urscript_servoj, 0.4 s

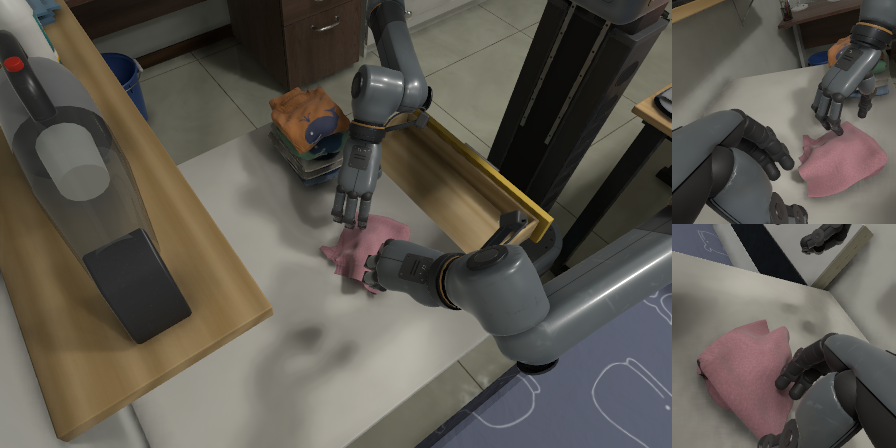R joints 25 26 -57 97 17 -54 31, 528 21 789, 1 2 -100, 81 59 2, 47, tips 17 15 124, 26 78 125, 6 79 125, -15 79 121. L joints 44 49 -45 55 -70 71 122, 596 210 890, -28 -16 -95, -50 87 0, 36, tips 17 -20 124, 26 -73 125, 6 -73 124, -15 -73 121. Torso joints 688. Base. Camera 879 423 1496, -34 -47 -82, -81 58 0
servoj([0.4442, 0.4586, -0.9936, 1.7015, 0.3005, -0.9412, 0.5354]) # right
rq_move(130) # right
set_thumb([0.017, 0.015, 0.124]) # right
set_index([0.026, 0.078, 0.125]) # right
set_middle([0.006, 0.079, 0.125]) # right
set_ring([-0.015, 0.079, 0.121]) # right
servoj([0.7647, 0.8582, -0.7795, 0.9588, -1.2303, 1.2443, 2.1268]) # left
rq_move(160) # left
set_thumb([0.017, -0.020, 0.124]) # left
set_index([0.026, -0.073, 0.125]) # left
set_middle([0.006, -0.073, 0.124]) # left
set_ring([-0.015, -0.073, 0.121]) # left
set_torso([0.688])
set_base([0.000, 0.000, 0.0000])

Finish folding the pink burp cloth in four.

servoj([0.3735, 0.4211, -0.9915, 1.6611, 0.1511, -0.8836, 0.6233]) # right
rq_move(129) # right
set_thumb([0.017, 0.016, 0.124]) # right
set_middle([0.006, 0.078, 0.125]) # right
servoj([0.7653, 0.8575, -0.7798, 0.9574, -1.2304, 1.2444, 2.1264]) # left
set_index([0.026, -0.072, 0.125]) # left
set_base([0.000, 0.000, 0.0003])
